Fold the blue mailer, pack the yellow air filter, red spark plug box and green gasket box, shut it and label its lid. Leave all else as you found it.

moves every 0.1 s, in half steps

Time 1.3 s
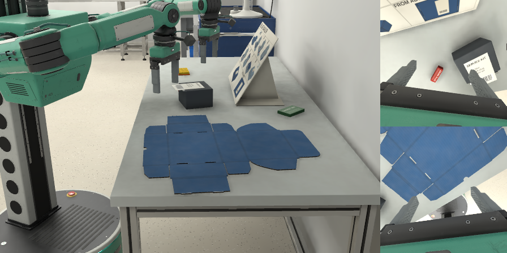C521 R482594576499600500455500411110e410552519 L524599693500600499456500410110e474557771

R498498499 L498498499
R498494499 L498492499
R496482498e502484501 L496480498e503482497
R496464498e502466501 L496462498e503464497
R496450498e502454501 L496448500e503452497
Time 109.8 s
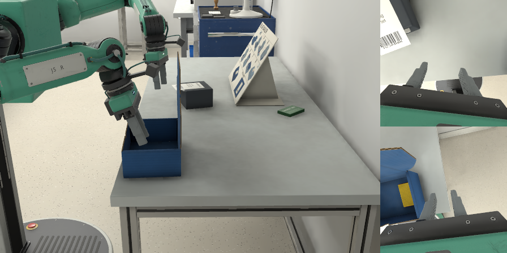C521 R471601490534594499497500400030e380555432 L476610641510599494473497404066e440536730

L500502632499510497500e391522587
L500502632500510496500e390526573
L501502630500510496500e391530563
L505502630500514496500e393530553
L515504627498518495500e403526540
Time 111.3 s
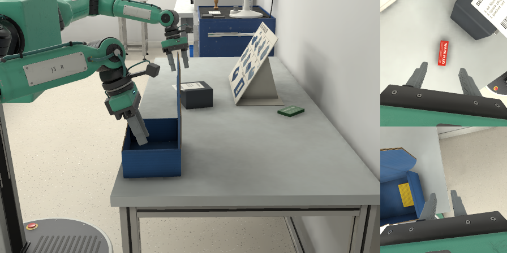C521 R471601490534594499497500400030e381555432 L494614713521595478427500432066e395548754

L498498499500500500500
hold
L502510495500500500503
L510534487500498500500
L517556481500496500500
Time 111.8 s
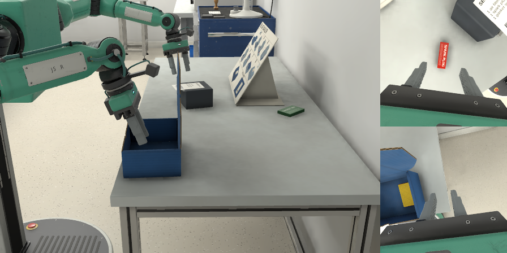C521 R471601490534594499497500400030e381555432 L496619711521595478427500431069e397548754

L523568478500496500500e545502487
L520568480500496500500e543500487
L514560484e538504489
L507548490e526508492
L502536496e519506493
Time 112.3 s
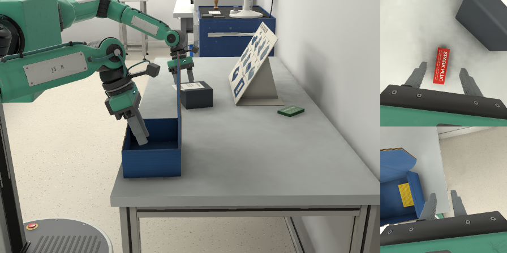C521 R471601490534594499497500400030e380555432 L500635707521595478429500430069e407550751

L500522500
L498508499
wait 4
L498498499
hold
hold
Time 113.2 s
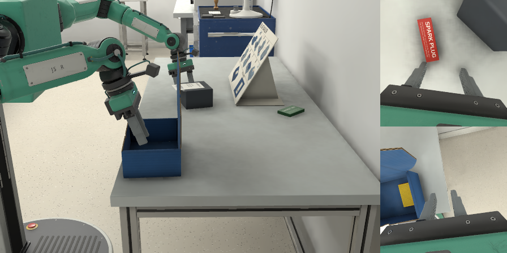C521 R471601490534594499497500400030e380555432 L500637707521595478429500430069e408550751

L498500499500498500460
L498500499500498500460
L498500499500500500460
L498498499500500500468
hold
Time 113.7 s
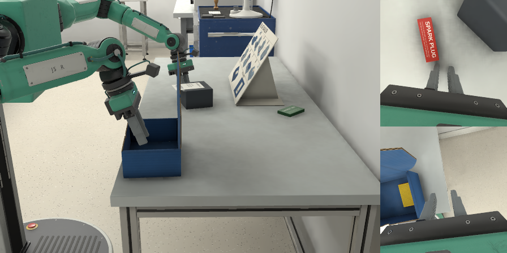C521 R471601490534594499497500400030e380555432 L500637707521595478429500429014e408550751

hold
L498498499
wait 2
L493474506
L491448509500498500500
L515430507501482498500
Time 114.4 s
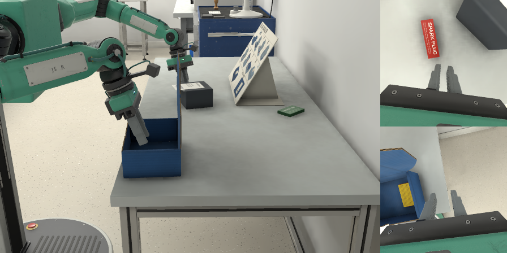C521 R471601490534594499497500400030e380555432 L499630708522595479431500428014e405549751

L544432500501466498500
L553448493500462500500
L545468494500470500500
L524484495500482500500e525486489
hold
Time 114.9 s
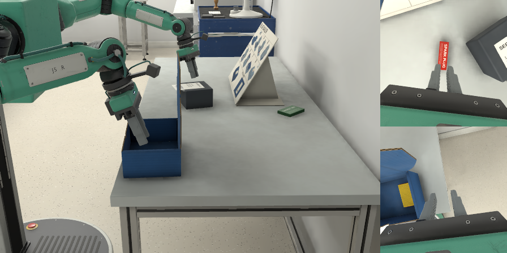C521 R471601490534594499497500400030e381555432 L510621707527595485451500413014e411546749

hold
hold
L509516495500498500540
L518532490500494500540
L523542488500492500540
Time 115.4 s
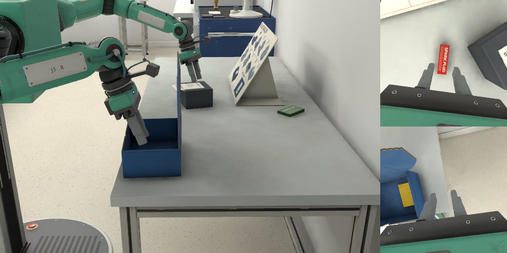C521 R471601490534594499497500400030e380555432 L512625706527595486454500411050e414546748

L521542488500492500529
L515540491500494500500
L510536493501496498500
L503532497
L501526498
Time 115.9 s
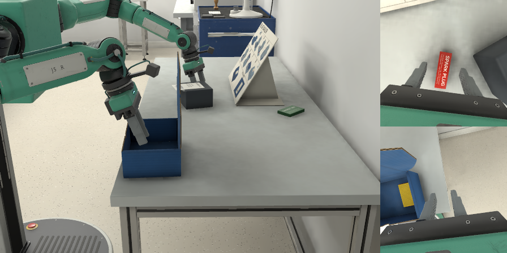C521 R471601490534594499497500400030e380555432 L516635704528595487457500410068e420549745

L497516501
hold
hold
hold
L498498499500500500460
L498500499500500500460
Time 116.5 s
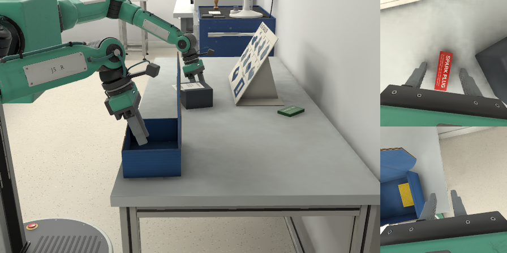C521 R471601490534594499497500400030e380555432 L516637704528595487457500410062e421550745

L498500499500500500460
L498500499500500500473
hold
hold
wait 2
L489472504
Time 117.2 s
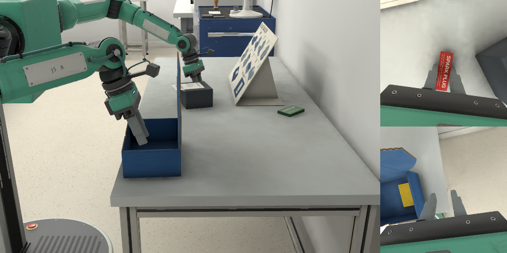C521 R471601490534594499497500400030e380555432 L516637704528595487457500410023e421550745

L481440507e472480514
L474412508e464474517
L469402501e462476516
L462406472500496500500
L460418438500494500500
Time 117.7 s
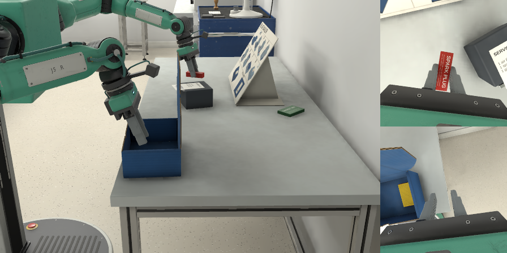C521 R471601490534594499497500400030e380555432 L509617704528595487458500409023e411545749

L460440408500494500500
L461458391499494502500
L462466384499492502500e542478479
L462468384500492500500e549470474
L461466382500492500500e556468468
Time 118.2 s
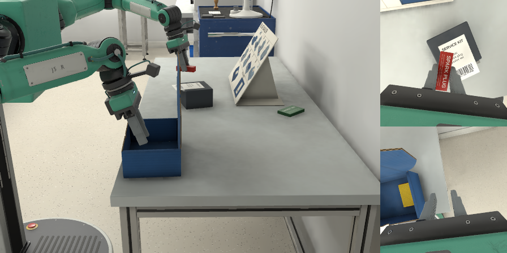C521 R471601490534594499497500400030e381555432 L500606679529595489464500407023e417539746

L460468383500492500500e560470464
L462466384500492500500e566466455
L462466384498492499500e570464446
L462468384497492501500e575466435
L461468386499492502500e577464427
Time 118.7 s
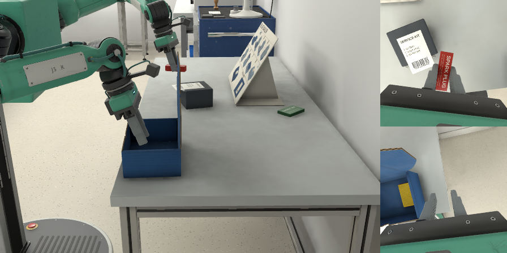C521 R471601490534594499497500400030e381555432 L490597646530595492472500404023e434530733

L462466384500492500500e576460418
L462468384500492500500e573456406
L463474382498492499500
L465486383498492499500
L467502382498490499500e567480381
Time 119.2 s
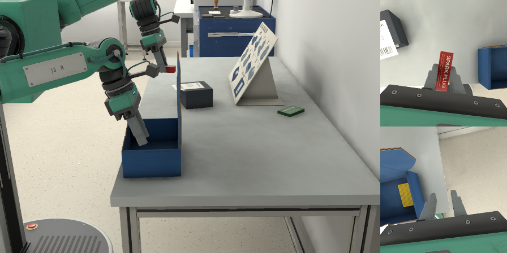C521 R471601490534594499497500400030e380555432 L480590615530595494479500402023e453520708

L472518382500490500500e564488373
L472526382500490500500e557500368
L473530385498488499500e546510367
L473532385498488499500e538514368
L473532385497490501500e527518367
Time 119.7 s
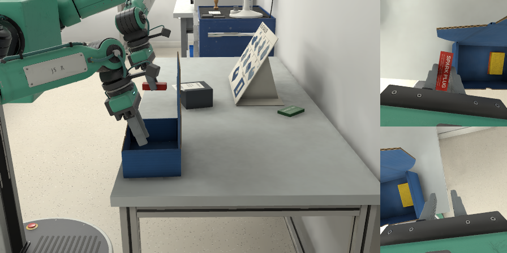C521 R471601490534594499497500400030e381555432 L474598583531595498490501400023e467520673

L473530385498490499500
L473532385498490499500
L475532386498490499500
L476530393498490499500e492528380
L480522417498492499500e489520407
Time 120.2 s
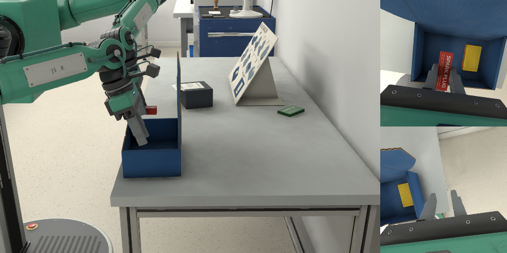C521 R471601490534594499497500400030e381555432 L467606553531595500500501400023e469527639

L486514443500494500500
L494506475
L498500495
hold
hold
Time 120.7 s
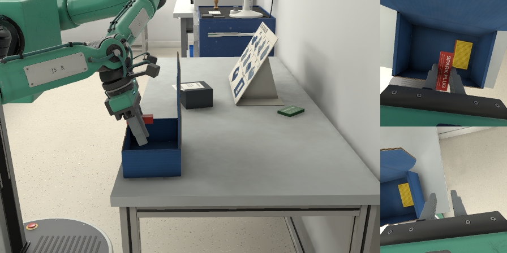C521 R471601490534594499497500400030e381555432 L466609545531595501503500400023e467529631

hold
hold
hold
L498498504
hold
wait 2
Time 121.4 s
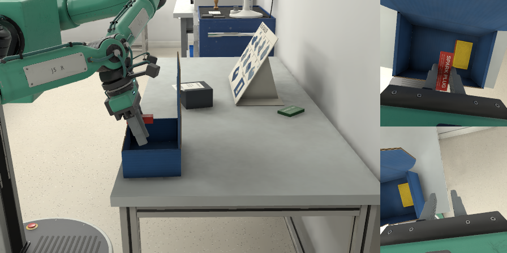C521 R471601490534594499497500400030e381555432 L466609545531595501502501400023e467529631

L516514503
L531532503
L540550503
L539560502498498499500
L523570504e504542491
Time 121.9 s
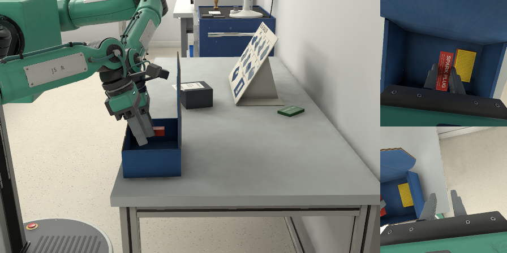C521 R471601490534594499497500400030e381555432 L474620545531595501503500400023e469536631

L505572502498500499500e502540490
L497566501e500538485
L497554501
L497540501
L497528503
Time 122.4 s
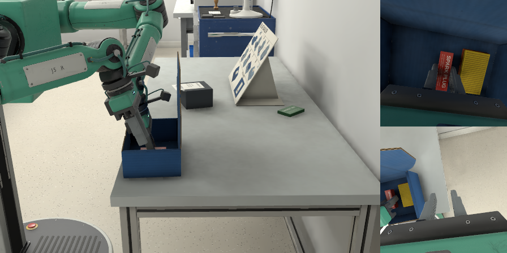C521 R471601490534594499497500400030e381555432 L475635545531595501503500400023e469544629

L499514502
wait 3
L497502503
L497506501
L499498502
L497498501
hold
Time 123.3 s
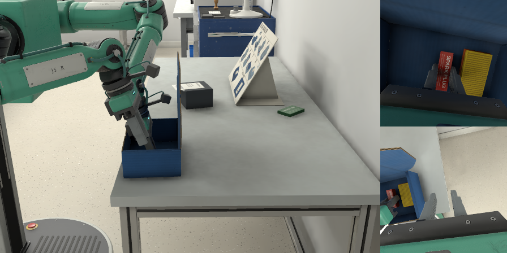C521 R471601490534594499497500400030e381555432 L475637545531595501503500400023e469546628

hold
hold
hold
L498498504500500500510
L498498504500500500509
hold
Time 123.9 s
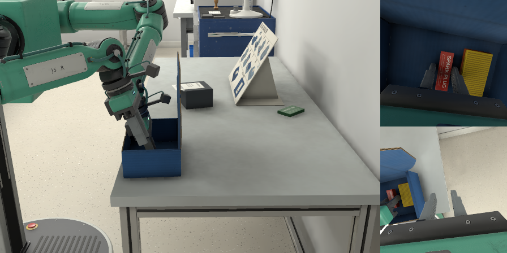C521 R471601490534594499497500400030e381555432 L475637545531595501503500400032e469546628

hold
L497494501
L499468502
L499440502
L499412502e499450513
L500400504e497442516
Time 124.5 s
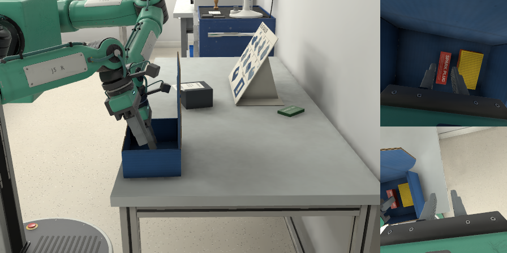C521 R471601490534594499497500400030e381555432 L475626545531595501503500400032e469540631

L500398520500496500500e498438530
L501412542500494500500
L504446579500488500500
L506482613500484500500
L508502629500482500500e506486604
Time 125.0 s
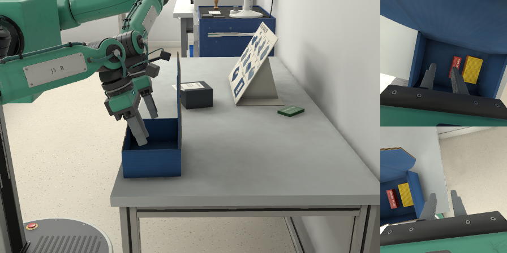C521 R471601490534594499497500400030e381555432 L475608560531595503511500401032e470528647

L507506630502482501500e501486606
L506506628502480501500e495492603
L506506628502480501500e490498610
L505506630500480500500e482498613
L508504629500480500500e475496609
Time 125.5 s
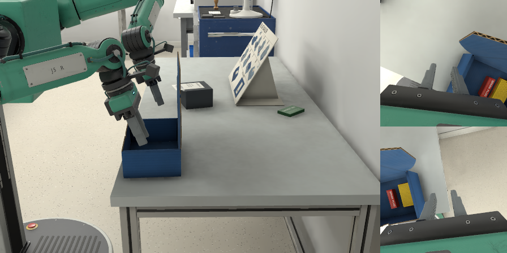C521 R471601490534594499497500400030e380555432 L478610594530595508528499404032e468525676

L521502624502480501500e470498605
L541502613502480501500e468504595
L573500586502480501500e477508566
L601496559503480499500e489510534
L616494539501482498500e499510508
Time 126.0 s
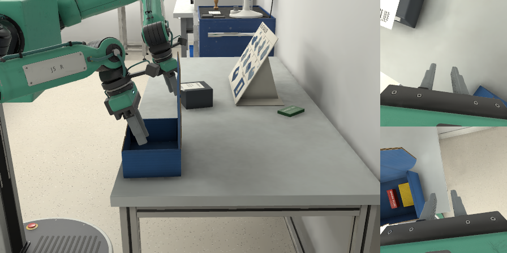C521 R471601490535594499497500400030e380554432 L492610619527595514544500410032e462526697

L619494534500482500500e504510495
L619492532500482500500
L620492530501482498500
L620492530501482498500
L621492528501484498500e521520459
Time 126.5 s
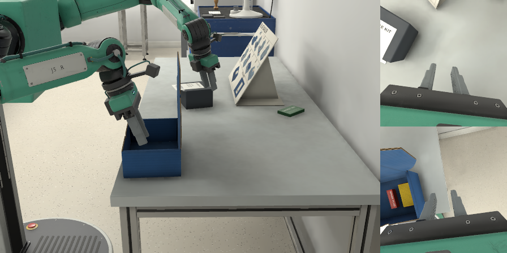C521 R471601490534594499497500400030e380555432 L524609627524595518559501419032e464530693

L618494529501484498500e523520449
L611494526499484497500e523522444
L587496522498488499500
L559494515501492498500
L527496508501496498500
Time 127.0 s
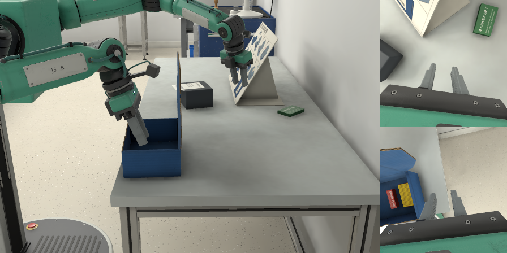C521 R471601490534594499497500400030e380555432 L550608634521595521568501427032e469535682

L508496501
hold
hold
hold
hold
B503498500
